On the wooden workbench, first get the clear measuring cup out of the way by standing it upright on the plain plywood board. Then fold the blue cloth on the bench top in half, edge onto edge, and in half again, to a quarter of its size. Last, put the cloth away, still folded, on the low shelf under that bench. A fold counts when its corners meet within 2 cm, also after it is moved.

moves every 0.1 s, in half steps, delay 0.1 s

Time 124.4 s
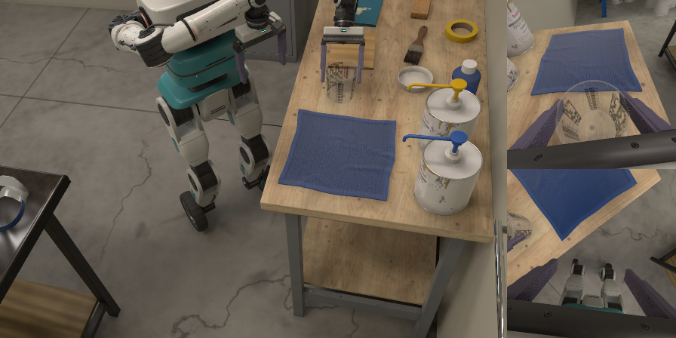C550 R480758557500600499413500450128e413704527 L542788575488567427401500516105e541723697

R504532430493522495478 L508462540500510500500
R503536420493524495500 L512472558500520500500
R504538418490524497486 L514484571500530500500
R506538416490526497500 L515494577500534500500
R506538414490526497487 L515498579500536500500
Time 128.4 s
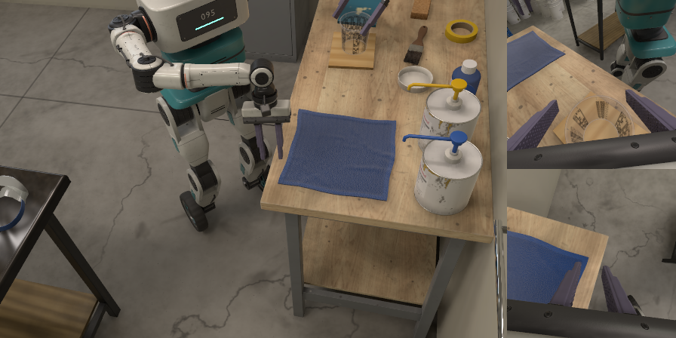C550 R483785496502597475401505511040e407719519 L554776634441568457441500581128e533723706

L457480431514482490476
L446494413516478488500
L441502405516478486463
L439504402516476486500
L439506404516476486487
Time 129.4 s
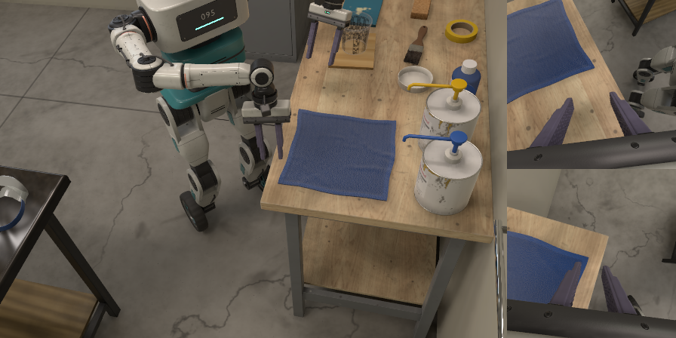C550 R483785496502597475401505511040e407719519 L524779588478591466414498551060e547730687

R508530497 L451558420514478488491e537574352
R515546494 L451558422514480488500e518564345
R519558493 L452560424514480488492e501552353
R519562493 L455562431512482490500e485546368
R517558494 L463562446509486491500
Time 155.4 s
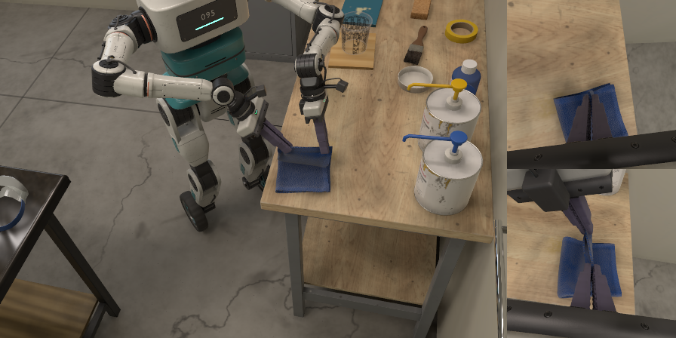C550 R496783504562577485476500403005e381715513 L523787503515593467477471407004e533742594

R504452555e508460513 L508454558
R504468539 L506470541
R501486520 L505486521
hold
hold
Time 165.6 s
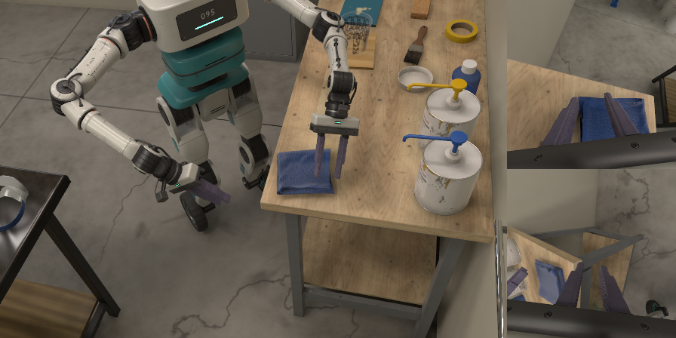C550 R446803472566575501428562532030e346731517 L522795482479578441404473499049e533750596

R464530485545540494500 L498528502497516495500
R466530487545540494500 L500528500498506498500
R466532485545540494500 L500520500
R466532485544540492500 L500508500
R466530485544542492500 L500502500
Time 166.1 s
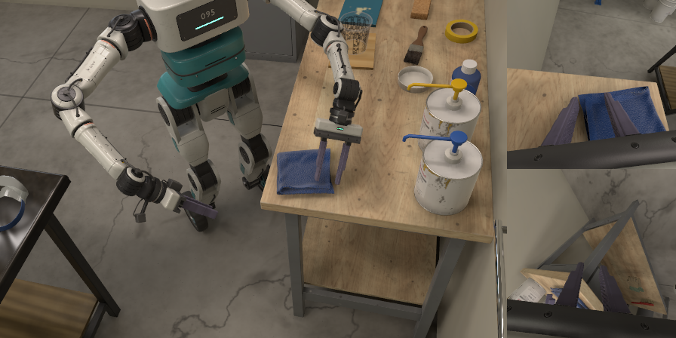C550 R435812467573569506458538582030e343739518 L522801482475577442403476511049e532753596

R464530485545542494500
R466530483545540494500
R466530483543540494500e502516498
R466530483543540494500
R466528483543540494500
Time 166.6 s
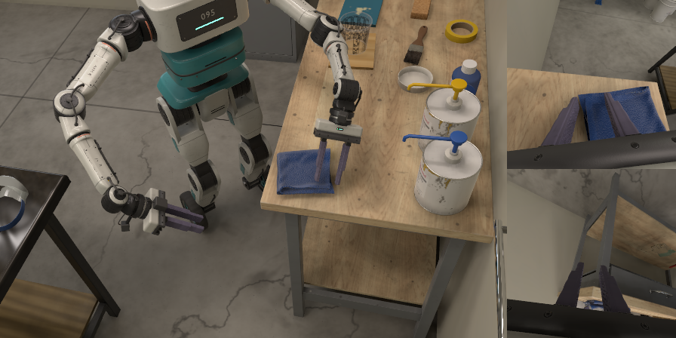C550 R426820463578562505492503600030e342743519 L521801482475577442403476510049e532754596

R468528483541538494500
R476522486531528494500
R483516492521518497500
R490508497510510499500
hold
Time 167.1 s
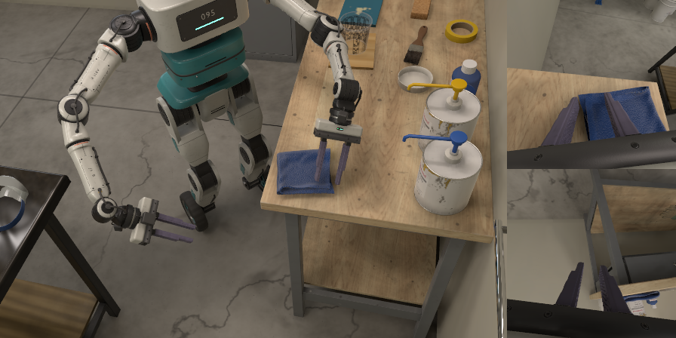C550 R420825460582557501518473594030e343748520 L522801482475577442403476510049e532754596

hold
hold
L500508500500500500505
L500518500
L502526500
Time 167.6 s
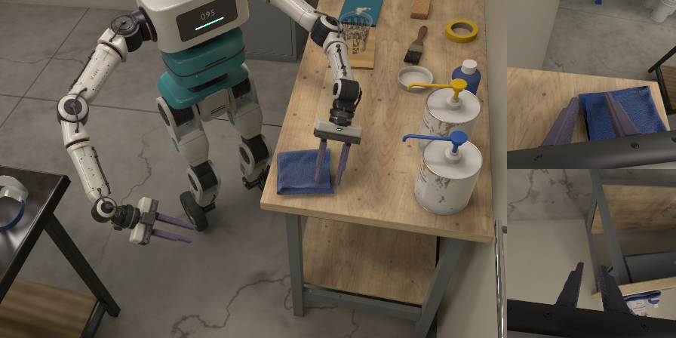C550 R419825460582558501519472594030e342748520 L522802482475577442403476510049e532754596

L502530500
L502530500
L500528502
R500502498 L500528502
L506526501
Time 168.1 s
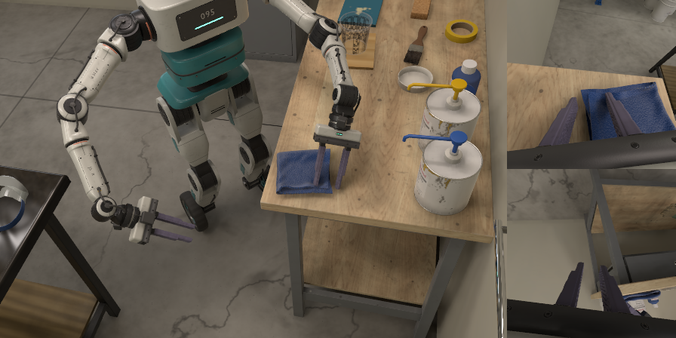C550 R419825460582557500519473594030e342748520 L521807482475576441403477511054e531757597

R503504496502500500500 L506524501
L504520501
L504518501504500501483
L500516500
L496516501502500502467
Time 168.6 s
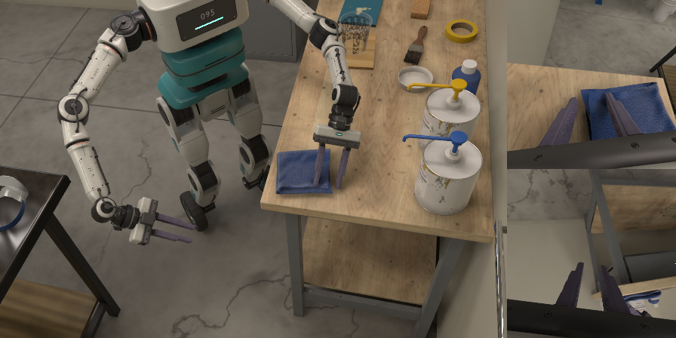C550 R419825460582557501519472594030e343748520 L521807482475577441403477511054e531757597

L488514502502500502500
L473510502502502502490
L481510503502500500490
L481512503502500500490
L483512504502500500490
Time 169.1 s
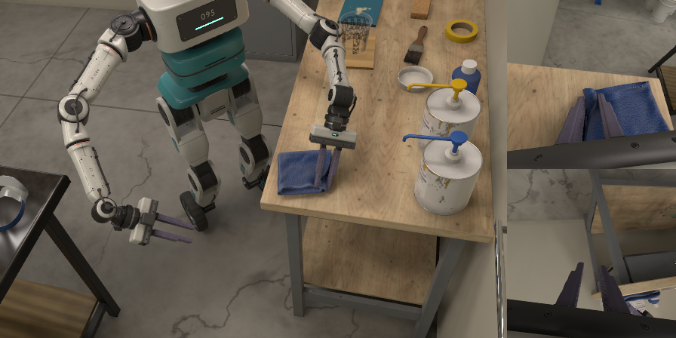C550 R419825460582557501519472594030e343748520 L518807483475577441403476510028e531758597

L487512504502500500490
L497514504504500499493
L499514504504500499493
L497512504502500498491
L500514502502500500491
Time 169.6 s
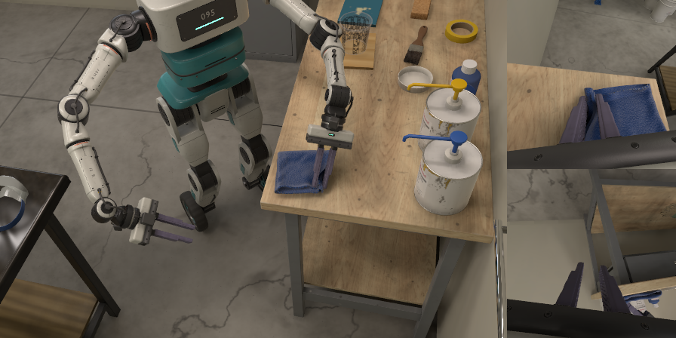C550 R419825460582557501519472594030e343748520 L516807483475577441403476510018e531758598

L502514502502500500493
L502516502502500498494
L501514504502500498494
L504516503504500499495
L504516503504500499495
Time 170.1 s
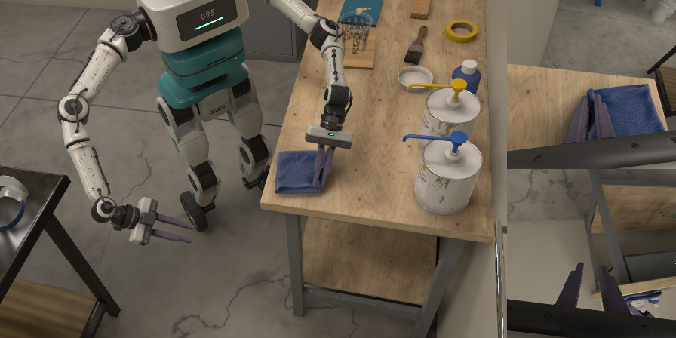C550 R419825460582557501519472594030e343748520 L515807483475576440404476510010e532759598

L502514502502500498495
hold
L504516503
L500502500500500500500
L500500502
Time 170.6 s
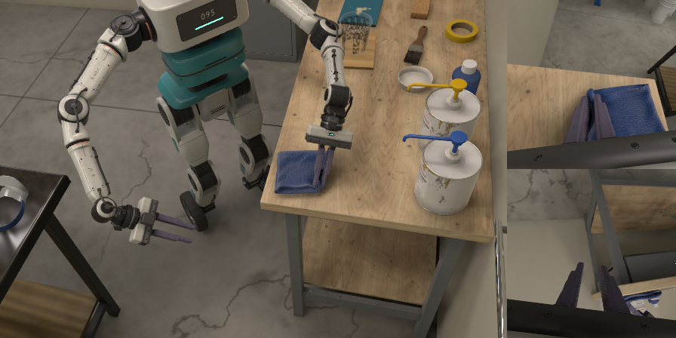C550 R419825460582557501519472594030e343748520 L515807483474576440404476510011e531759598

L499498506
R500500500 L493476509496498499500
L484450512490496499500
L474430510484496498500
L469418508480498495500
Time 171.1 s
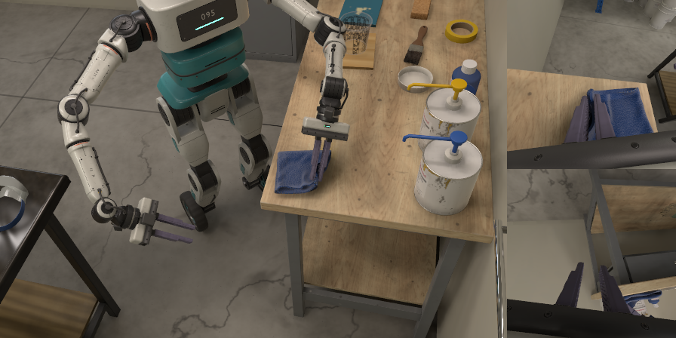C550 R419825460582557501519472594030e343748520 L513799485477573436403478510010e535758602

L467412507479500495500
L464408509479500495500
L464408509479498495500e518482517
L463408507479498495500e513482510
L465412507479500495500e509484505
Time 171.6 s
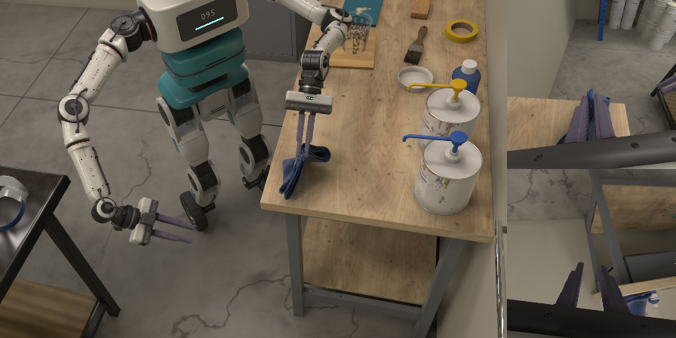C550 R419825460582557501519472594030e343748520 L502771487482558421402485512010e541754608

L469420508480500495500
L477438507484500496500
L485460504490500499500
L492482501494500499500
hold
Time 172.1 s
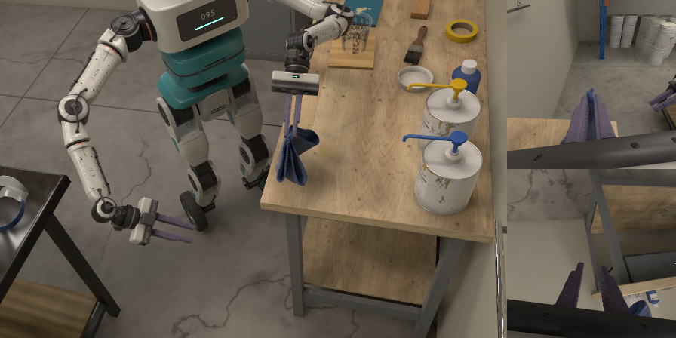C550 R419825460582557501519472594030e343748520 L497757489484549414401490513010e542752608

L500500500
hold
hold
hold
hold
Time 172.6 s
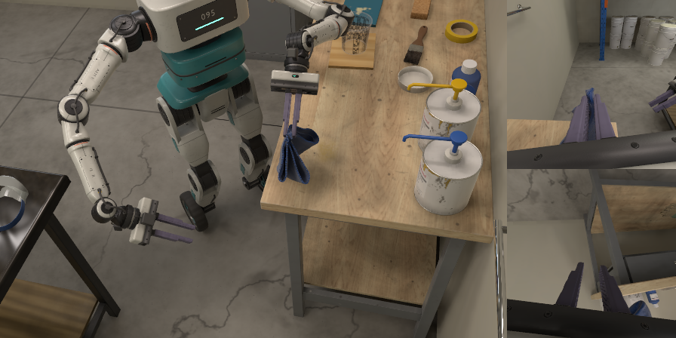C550 R419825459582557501519472594030e343748520 L497757489484548414401490513010e542752608

hold
hold
hold
hold
hold
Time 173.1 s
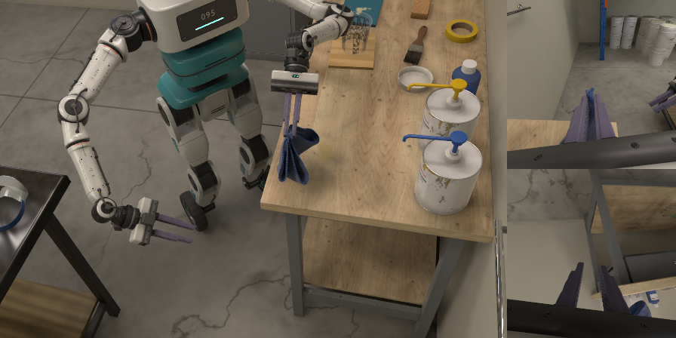C550 R419825459582558501519472594030e343748520 L497757489484548414401490513010e542752608

hold
hold
hold
hold
hold
